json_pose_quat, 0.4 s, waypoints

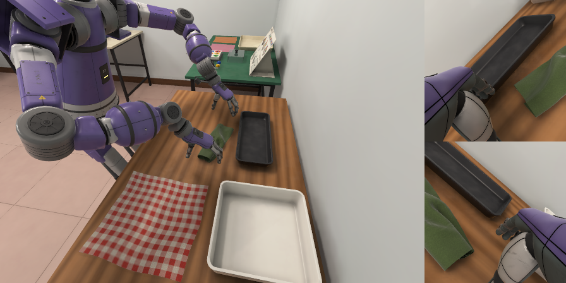R 478 -174 866, 0 0 -100, 99 14 0, 96, tips 16 -13 123, 21 106 124, 4 107 125, -13 107 121. L 511 155 867, 0 0 -100, -94 33 0, 96, tips 15 12 123, 21 -104 125, 4 -106 125, -13 -107 122. Base. Camera 604 -685 1395, -13 74 -66, 98 17 0
{"right": {"position": [0.478, -0.174, 0.866], "rotation": [0.001, 0.654, 0.756, -0.002], "gripper": 0.096, "thumb": [0.016, -0.013, 0.123], "index": [0.021, 0.106, 0.124], "middle": [0.004, 0.107, 0.125], "ring": [-0.013, 0.107, 0.121]}, "left": {"position": [0.511, 0.155, 0.867], "rotation": [0.001, -0.578, 0.816, 0.001], "gripper": 0.096, "thumb": [0.015, 0.012, 0.123], "index": [0.021, -0.104, 0.125], "middle": [0.004, -0.106, 0.125], "ring": [-0.013, -0.107, 0.122]}, "base": [0.000, 0.000, 0.000]}

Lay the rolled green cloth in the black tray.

{"right": {"position": [0.477, -0.168, 0.865], "rotation": [0.001, 0.667, 0.745, -0.002], "thumb": [0.015, -0.013, 0.123], "middle": [0.004, 0.106, 0.125]}, "left": {"position": [0.512, 0.147, 0.865], "rotation": [0.001, -0.585, 0.811, 0.001], "index": [0.021, -0.106, 0.125]}}
